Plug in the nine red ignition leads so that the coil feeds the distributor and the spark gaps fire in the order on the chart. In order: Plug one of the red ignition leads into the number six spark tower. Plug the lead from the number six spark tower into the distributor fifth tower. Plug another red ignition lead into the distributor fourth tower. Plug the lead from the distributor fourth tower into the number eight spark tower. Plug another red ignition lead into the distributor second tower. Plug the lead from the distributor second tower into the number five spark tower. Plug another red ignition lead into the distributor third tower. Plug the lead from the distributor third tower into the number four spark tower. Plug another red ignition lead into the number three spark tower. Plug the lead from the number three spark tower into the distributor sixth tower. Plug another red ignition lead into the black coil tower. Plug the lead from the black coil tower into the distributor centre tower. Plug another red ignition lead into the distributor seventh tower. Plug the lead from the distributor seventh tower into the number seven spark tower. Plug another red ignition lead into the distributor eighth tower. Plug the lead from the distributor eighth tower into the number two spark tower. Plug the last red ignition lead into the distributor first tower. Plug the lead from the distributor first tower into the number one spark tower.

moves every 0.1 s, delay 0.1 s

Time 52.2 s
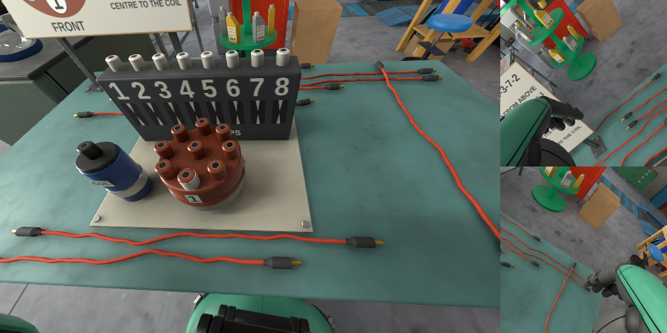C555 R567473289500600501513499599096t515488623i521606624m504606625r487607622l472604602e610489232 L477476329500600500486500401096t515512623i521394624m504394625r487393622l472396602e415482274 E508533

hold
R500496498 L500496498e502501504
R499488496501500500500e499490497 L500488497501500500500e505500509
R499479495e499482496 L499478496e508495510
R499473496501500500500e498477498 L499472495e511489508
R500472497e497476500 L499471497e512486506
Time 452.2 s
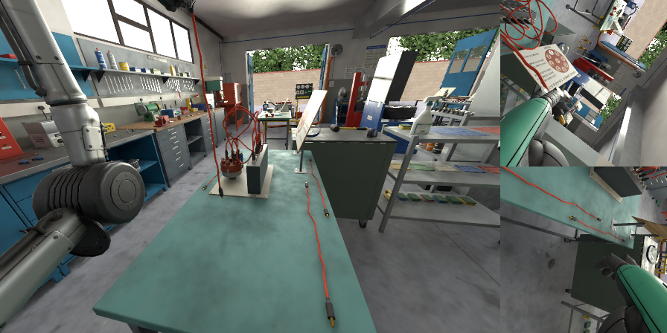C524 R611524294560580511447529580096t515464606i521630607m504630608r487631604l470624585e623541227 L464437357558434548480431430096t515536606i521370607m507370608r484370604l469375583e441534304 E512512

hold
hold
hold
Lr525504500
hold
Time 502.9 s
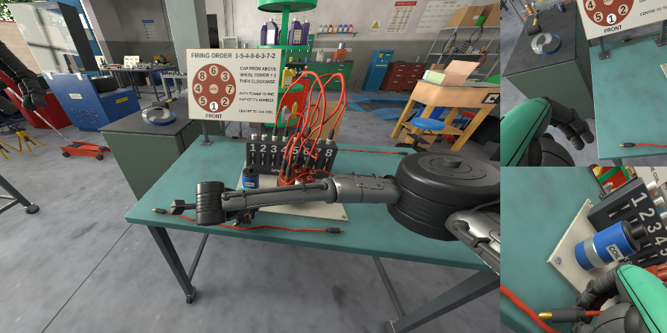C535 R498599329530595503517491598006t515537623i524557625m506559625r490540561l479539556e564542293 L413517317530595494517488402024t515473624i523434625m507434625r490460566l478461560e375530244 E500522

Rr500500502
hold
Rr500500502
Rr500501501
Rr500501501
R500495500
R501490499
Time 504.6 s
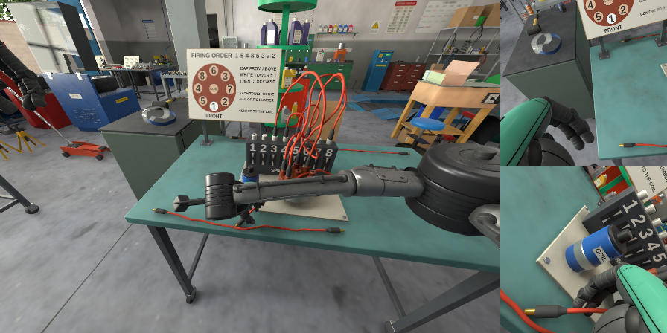C535 R501594328528596506508492599024t515527625i524566626m506567626r490540566l478539560e570538292 L413517317530595494517488402024t515473624i523434625m507434625r490460566l478461560e375530244 E500522

R501498499500483504500
R501499500500483503500
R501499500499483503500
R501499499499483504500e521497491
R502499499500484504500
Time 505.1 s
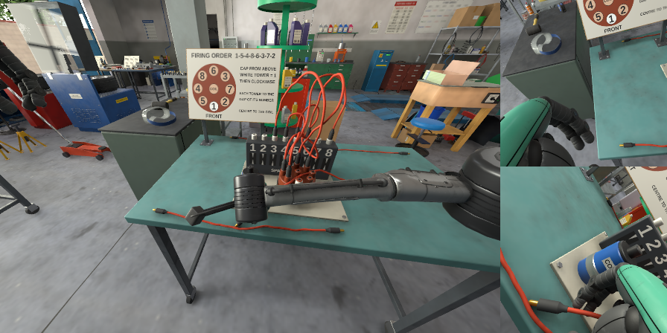C535 R501593328521597512481492598024t515527625i524566626m506567626r490540566l478539560e582538288 L413517317530595494517488402024t515473624i523434625m507434625r490460566l478461560e375530244 E500522

R502498500500485503500
R501499500500490502500
hold
hold
hold
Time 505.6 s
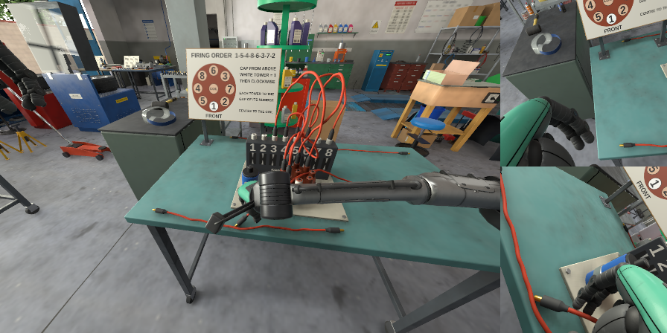C535 R501593328513598516458491590024t515527625i524566626m506567626r490540566l478539560e590537285 L413517317530595494517488402024t515473624i523434625m507434625r490460566l478461560e375530244 E500522

R495501500502502494500
R490501500504503487500
R486501500506503484500
R486502500506503484500
R487502500506503484500e459492511
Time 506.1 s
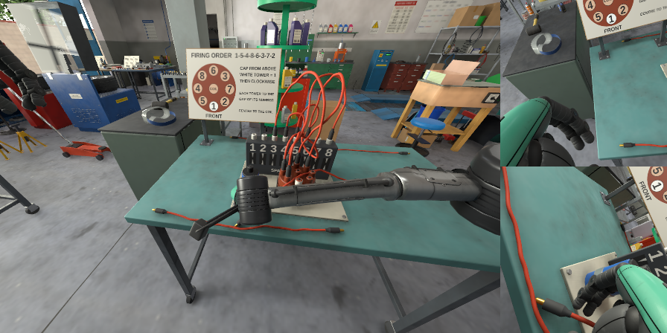C535 R498593329528594520460492591024t515527625i524566626m506567626r490540566l478539560e580536289 L413517317530595494517488402024t515473624i523434625m507434625r490460566l478461560e375530244 E500522

R489502500506503485500
R491505499504502491500
R494509499
R497509499
R499509499500500500500
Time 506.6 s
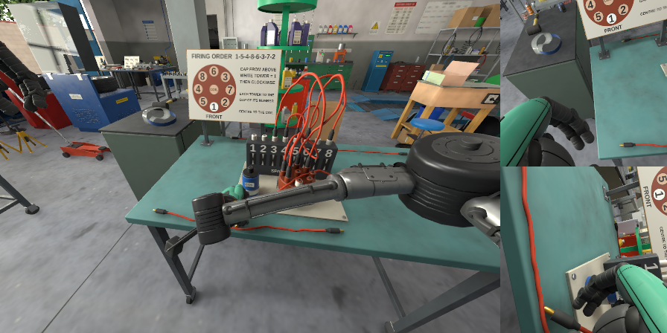C535 R494596329546585525463493592024t515527625i524566626m506567626r490540566l478539560e564535293 L413517317530595494517488402024t515473624i523434625m507434625r490460566l478461560e375530244 E500522

R500508499
R500506499
R500503500
hold
hold
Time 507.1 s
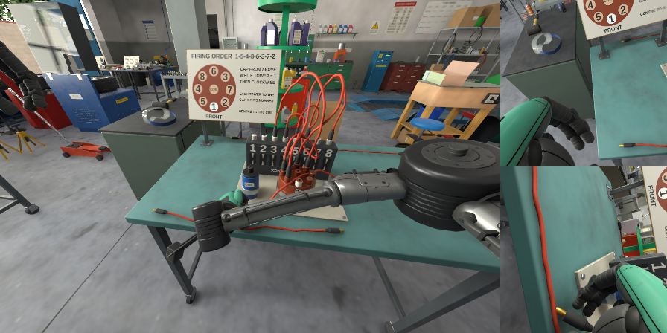C535 R493599329546585525463493592024t515527625i524566626m506567626r490540566l478539560e563537293 L413517317530595494517488402024t515473624i523434625m507434625r490460566l478461560e375530244 E500522

hold
R499499499501501499500t500502500i500498500m500498500
R499498498502501498500t500504500i500495500m500497500
R499498499502501498500t500506500i500493500m500494500
Rt500505500i500493500m500494500
Rt500505500i500493500m500494500
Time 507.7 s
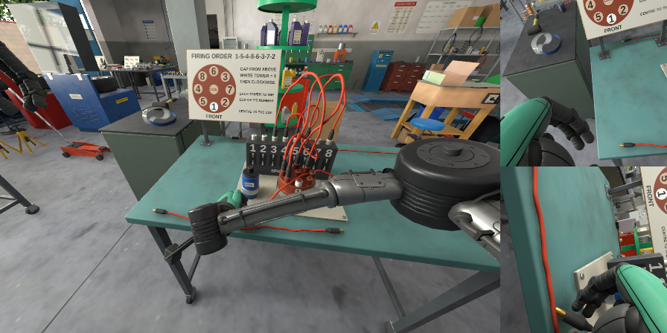C535 R493599328548584526463492593019t515530625i524563626m506564626r490540566l478539560e562537293 L413517317530595494517488402024t515473624i523434625m507434625r490460566l478461560e375530244 E500522

Rt500500499i500496499m500494499
Rt500506498i499495498m500497498
R500500499t501516495i498492497m500494497r500500498l501500498
Rt503527490i498489495m499492495r500500497
Rt503527489i497488495m499490495l501500497
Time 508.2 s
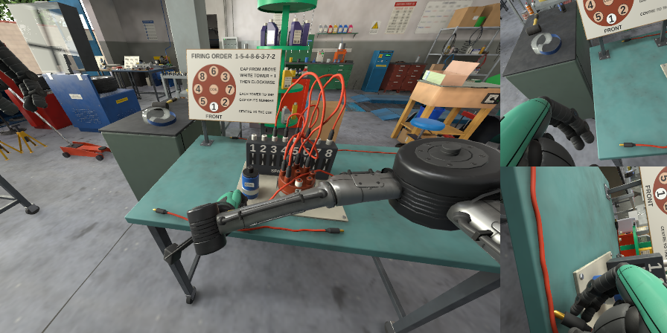C535 R493599329549583526464492593011t515532624i524557626m506558625r490540565l479539559e561537293 L413517317530595494517488402024t515473624i523434625m507434625r490460566l478461560e375530244 E500522

Ri497487495m499488495r500500497
Rt503525490r500500497l501500497
Rm500488494
Rr500500497l500500498
Rl500500498
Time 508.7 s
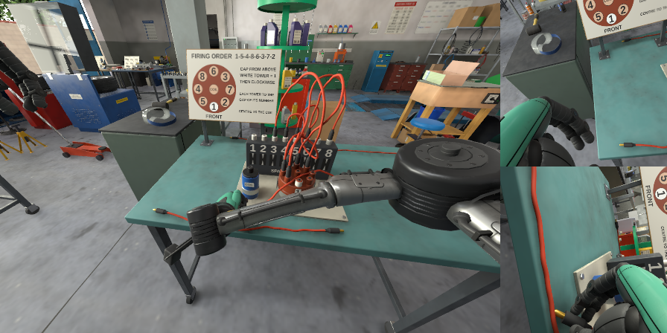C535 R493599328549583526464492593008t515535624i524557626m506558626r491540561l479539556e561537293 L413517317530595494517488402024t515473624i523434625m507434625r490460566l478461560e375530244 E500522

Rt503519493i498490496m499491496
Rt501507498i499497499m499497499r500500501l501500500
Rt500499500i500501500m500501500l500500501
Rt500499500i500501500m500501500
Rt500499500i500502500m500502500l500500501
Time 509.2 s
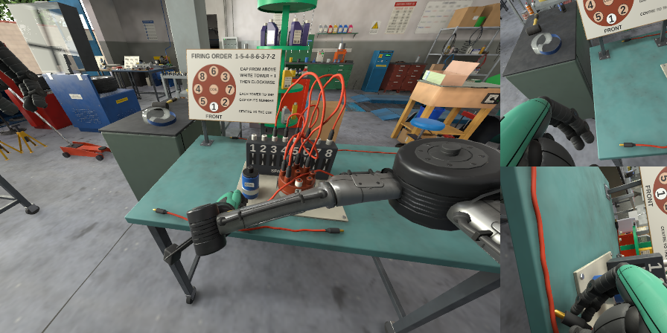C535 R493599328549583526464492593010t515534624i524558626m506559626r491540559l479539554e561537293 L413517317530595494517488402024t515473624i523434625m507434625r490460566l478461560e375530244 E500522

Rt500498500i500502500m500502500
Rt500498500i500503500m500503500
Ri500502500
Rt501500500i500502500m500501500r500500502l500500502
R501501500r499501504l500500503
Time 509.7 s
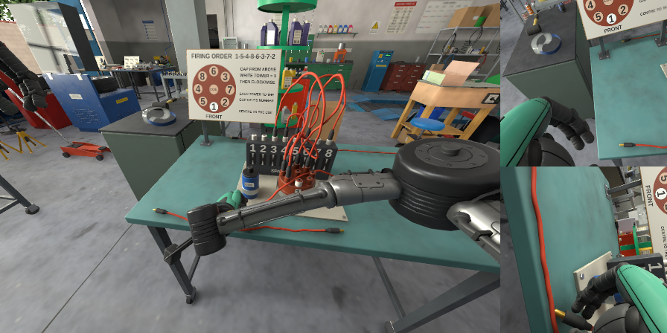C535 R493599328549583526464492593017t514530624i524562626m506563626r491540560l479539555e561537293 L413517317530595494517488402024t515473624i523434625m507434625r490460566l478461560e375530244 E500522

R501502501t500503500i500495499m500496499r499500505l500500504
Rt500505500i500493499m500494499
Rr500500502
Rt500502500i500499500m500500499
Rt501511496i499496498m500497498r500501499l500500499
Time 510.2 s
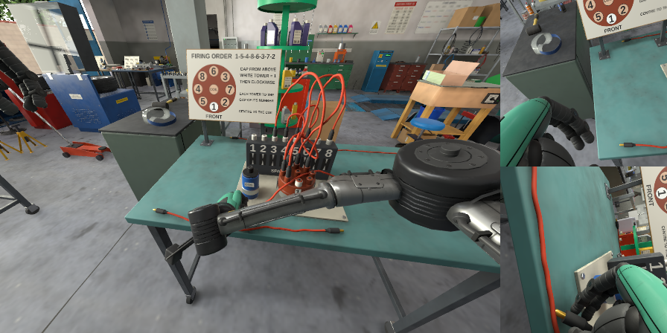C535 R493600329549583526464492593013t515532625i524558626m506560625r490540565l479539559e561537293 L413517317530595494517488402024t515473624i523434625m507434625r490460566l478461560e375530244 E500522

Rt502521492i498492496m499492496r500500497l500500497
Rt503525490i497488495m499488495l501500497
Ri497487495r500500497
Rr500500497l501501498
Rl501501498
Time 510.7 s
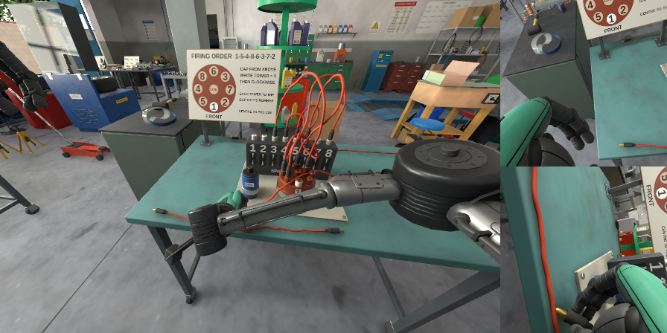C535 R493600329549583526464492593009t515535624i523559625m506559625r490540563l479539556e561537293 L413517317530595494517488402024t515473624i523434625m507434625r490460566l478461560e375530244 E500522

Rr500500497l500500498
R501497500500499500500l500500498
R501485499502497499500r500501497l500500498
R500471500504494497500e505481499
R501458506509488494500r500501498l500501498e509471497
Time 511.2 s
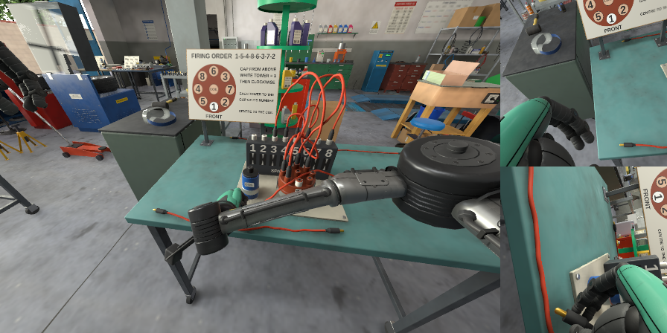C535 R493596329549582530461490591009t515535624i523559625m506559625r490541558l479540553e562536293 L413517317530595494517488402024t515473624i523434625m507434625r490460566l478461560e375530244 E500522

R503452513514483491500e514466494
R505453518517481488500
R505459520518481487500t502522491r499501499l500501499
R505465521518481486500
R506469522518482486500e516479490
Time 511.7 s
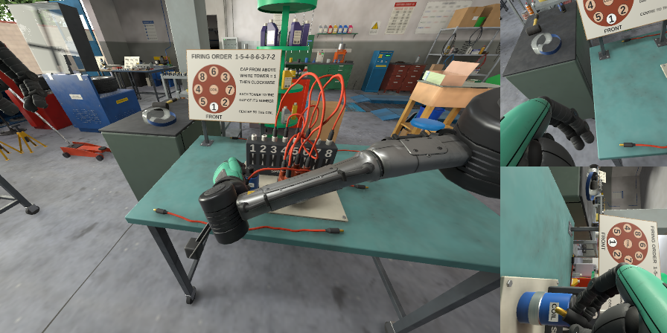C534 R495572338548560564432479570009t515535624i523559625m506559625r490542556l478542551e569521290 L413517317530595494517488402024t515473624i523434625m507434625r490460566l478461560e375530244 E500522

R506475522518483485500r500502499e515480490
R507481523518483484500
R508490524517482484500
R509500525515483484500
R508508521510486487500
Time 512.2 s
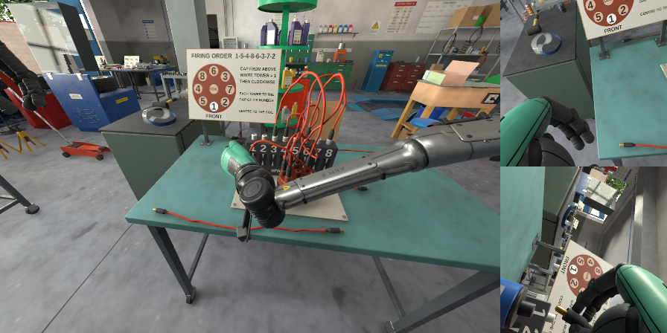C535 R498560351535522591409485538009t516535624i523559625m506559625r490543555l478542551e577512285 L413517317530595494517488402024t515473624i523434625m507434625r490460566l478461560e375530244 E500522

R506512515506490490500t500522491m500490495
R504508508503495495500e507507501
Re504506500
hold
R500500499
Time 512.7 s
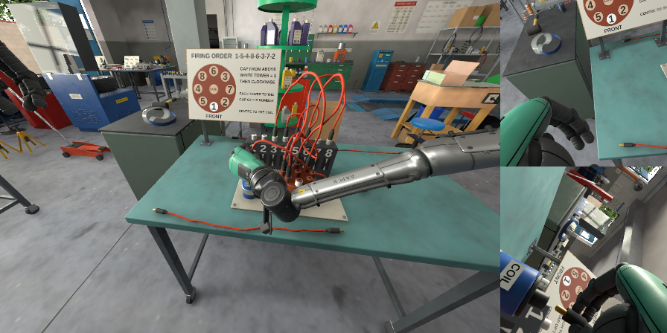C535 R500564357525510596404494526009t516535624i523559625m506558624r490543555l478542551e582515285 L413517317530595494517488402024t515473624i523434625m507434625r490460566l478461560e375530244 E500522

Rt498522491m500491496
R500500500
hold
hold
hold
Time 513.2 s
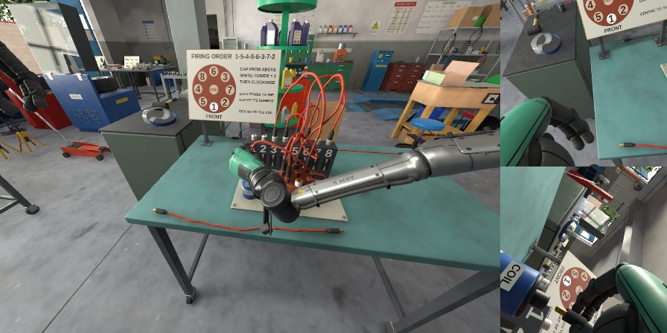C535 R500564357526510596404493526009t515535624i523559625m507559625r490543555l478542551e582516285 L413518317530595494517488402024t515473624i523434625m507434625r490460566l478461560e375530244 E500522

hold
hold
hold
hold
hold
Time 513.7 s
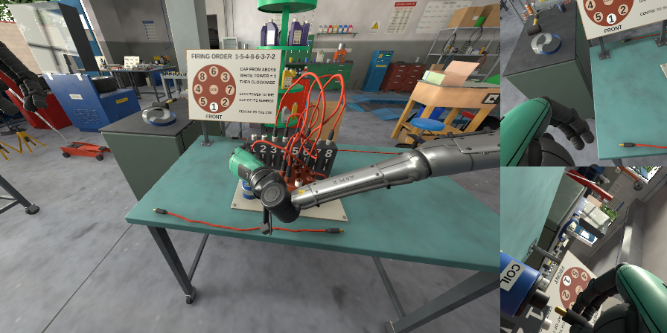C535 R500564357526510596404493526009t515535624i523559625m507559625r490543555l478542551e582516285 L413517317530595494517488402024t515473624i523434625m507434625r490460566l478461560e375530244 E500522

hold
hold
hold
hold
hold
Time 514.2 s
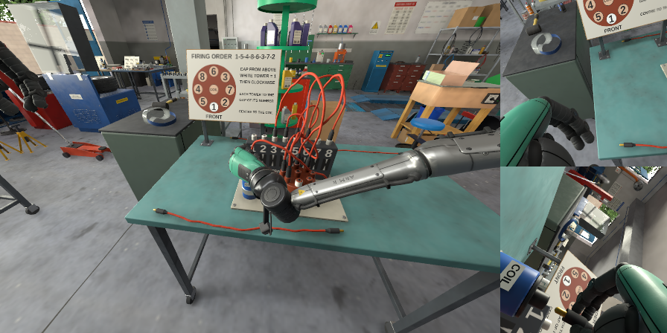C534 R500564357526510596404493526009t514535624i523559625m507559625r490543555l478542551e582516285 L413517317530595494517488402024t515473624i523434625m507434625r490460566l478461560e375530244 E500522

hold
hold
hold
Rm499489495
hold
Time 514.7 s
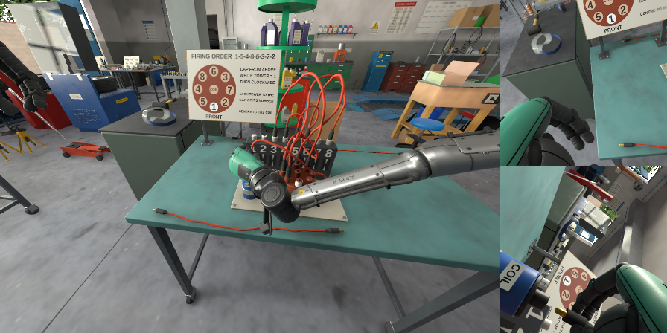C534 R500564357526510596404493526009t514535624i523559625m507559625r490543555l478542551e582516285 L413517317530595494517488402024t515473624i523434625m507434625r490460566l478461560e375530244 E500522

hold
hold
hold
hold
hold
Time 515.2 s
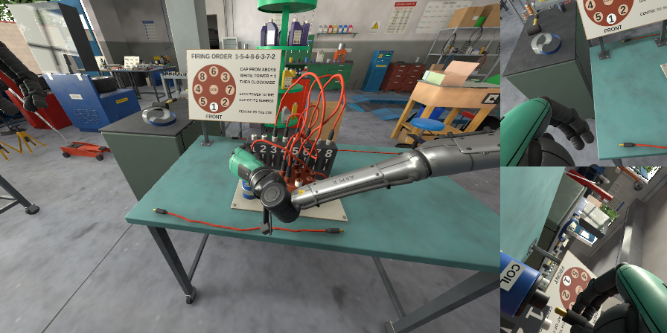C534 R500564357526510596404493526009t514535624i523559625m506559625r490543555l478542551e582516285 L413517317530595494517488402024t515473624i523434625m507434625r490460566l478461560e375530244 E500522

hold
hold
hold
hold
hold
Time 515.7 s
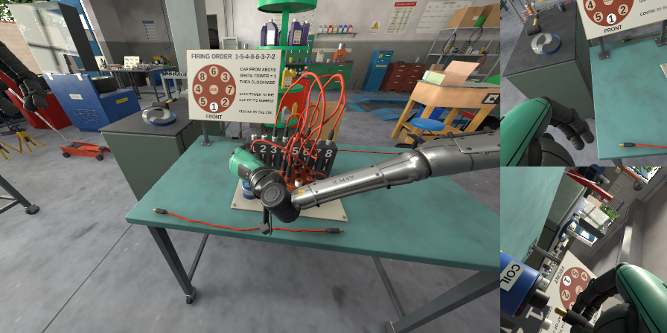C534 R500564357526510596404493526009t514535624i523559625m506559625r490543555l478542551e582516285 L413517317530595494517488402024t515473624i523434625m507434625r490460566l478461560e375530244 E500522

hold
hold
hold
hold
Rt501521492
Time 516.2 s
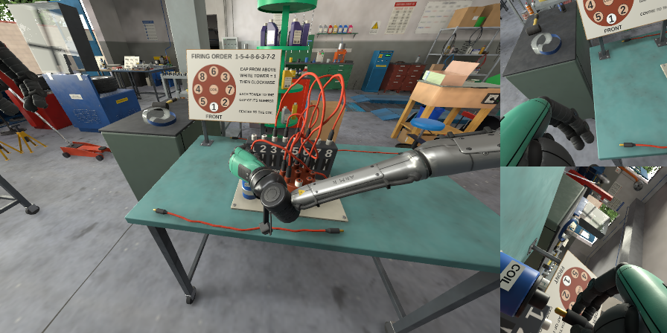C534 R500564357526510596404493526009t514535624i523559625m506559625r490543555l478542551e582516285 L413517317530595494517488402024t515473624i523434625m507434625r490460566l478461560e375530244 E500522

hold
hold
hold
hold
hold
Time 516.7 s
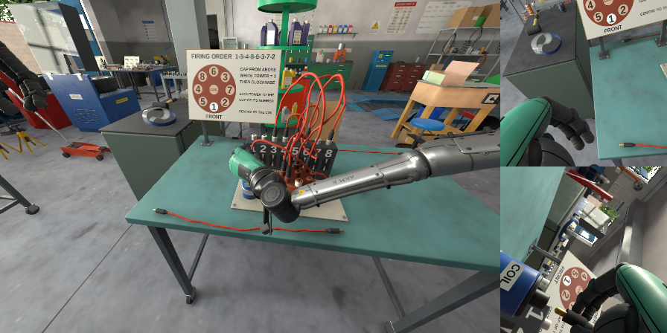C534 R500564357526510596404493526009t514535624i523559625m506559625r490543555l478542551e582516285 L413517317530595494517488402024t515473624i523434625m507434625r490460566l478461560e375530244 E500522

hold
hold
hold
hold
hold
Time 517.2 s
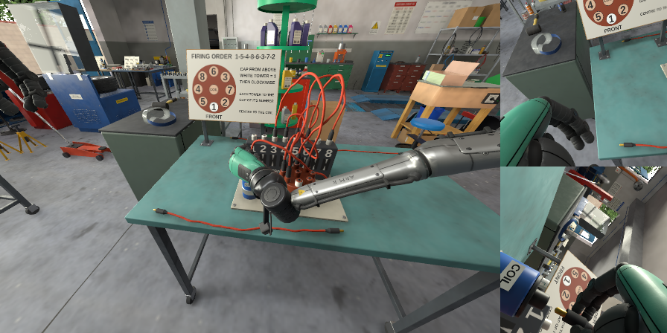C534 R500564357526510596404493526009t514535624i523559625m506559625r490543555l478542551e582516285 L413517317530595494517488402024t515473624i523434625m507434625r490460566l478461560e375530244 E500522

hold
hold
hold
hold
Rt502521492i499487495
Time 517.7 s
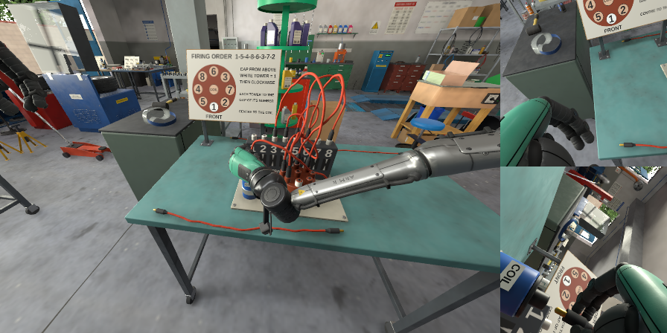C534 R500564357526510596404493526009t514535624i523559625m506559625r490543555l478542551e582516285 L413517317530595494517488402024t515473624i523434625m507434625r490460566l478461560e375530244 E500522

hold
hold
hold
hold
hold
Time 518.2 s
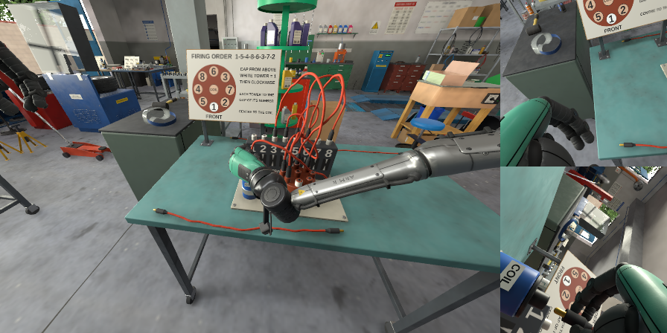C534 R500564357526510596404493526009t514535624i525558625m506559625r490543555l478542551e582516285 L413517317530595494517488402024t515473624i523434625m507434625r490460566l478461560e375530244 E500522

hold
hold
hold
hold
Rt503522491m499489494
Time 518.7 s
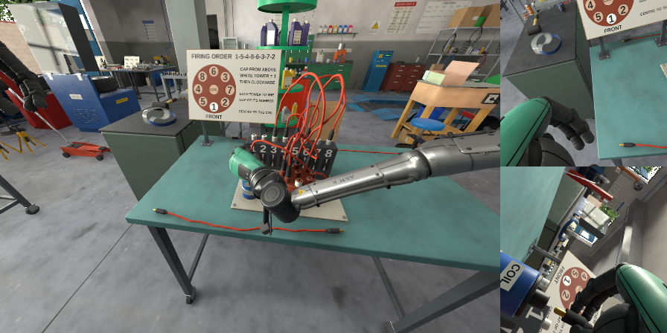C534 R500564357526510596404493526009t514535624i525558625m506559625r490543555l478542551e582516285 L413517317530595494517488402024t515473624i523434625m507434625r490460566l478461560e375530244 E500522

hold
hold
hold
hold
hold
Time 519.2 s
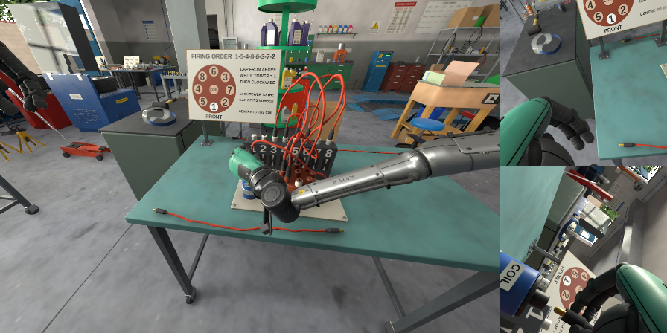C534 R500564357526510596404493526009t515534624i525558625m506558624r490543555l478542551e582516285 L413517317530595494517488402024t515473624i523434625m507434625r490460566l478461560e375530244 E500522

hold
Rm500491496
hold
hold
hold
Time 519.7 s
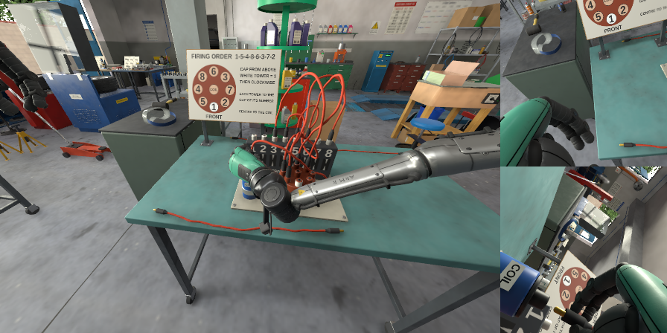C534 R500564357526510596404493526009t515534624i525558625m506558624r490543555l478542551e582516285 L413517317530595494517488402024t515473624i523434625m507434625r490460566l478461560e375530244 E500522

hold
hold
hold
hold
hold
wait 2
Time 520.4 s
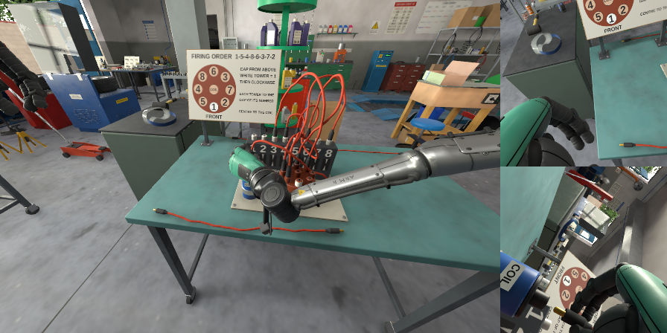C534 R500564357526510596404493526009t515534624i525559625m507558624r490543555l478542551e582516285 L413517317530595494517488402024t515473624i523434625m507434625r490460566l478461560e375530244 E500522

hold
hold
hold
hold
hold
R498503501500500497500
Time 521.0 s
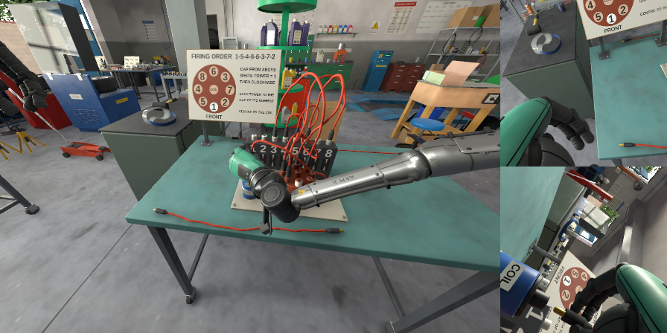C534 R500564357526510596404493526009t515535624i525559625m507558624r490543555l478542551e582516285 L413517317530595494517488402024t515473624i523434625m507434625r490460566l478461560e375530244 E500522

R497506503499501494500
R498506502499501495500
R499503500i497486495
R500503500
R500504500
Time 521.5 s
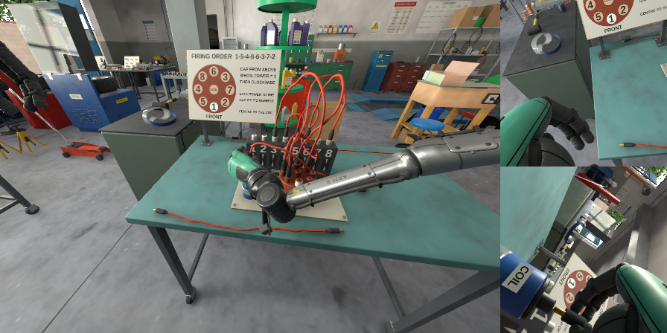C535 R499566358527510596404499527009t515534624i525559625m506558624r490543555l478542551e579516286 L413518317530595494517488402024t515473624i523434625m507434625r490460566l478461560e375530244 E500522

R500505500
R500504500
R500504500
hold
R501502500
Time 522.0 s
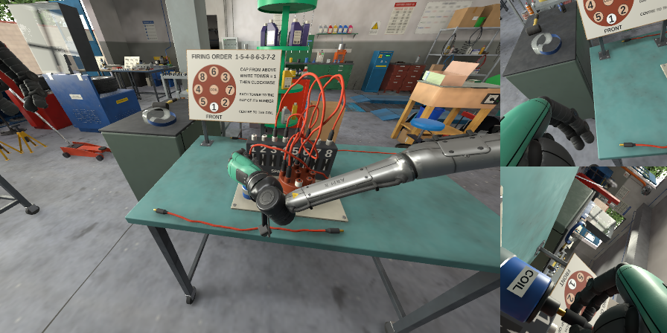C534 R499568358527509596404499527009t515534624i525558626m506558624r490543555l478542551e579517286 L413517318530595494517488402024t515473624i523434625m507434625r490460566l478461560e375530244 E500522

hold
hold
hold
hold
Rt503522492i496486494m499491496
